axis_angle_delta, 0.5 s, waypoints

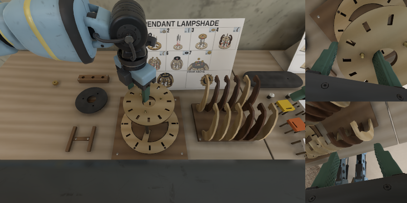R 364 -394 248, 4 29 -96, -22 -93 -29, 60. L 439 47 186, -1 1 -100, -70 -72 0, 60. Base. Head 0 57. Camera 178 0 532, 54 0 -84, 0 -100 0

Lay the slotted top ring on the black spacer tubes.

right position: 1.9 3.5 2.4; rotation: -0.51 0.03 0.86 10.7
left position: 0.0 0.0 0.1; rotation: -0.88 0.45 -0.14 0.1; gripper: 5.0
base: 0.0 0.0 0.0
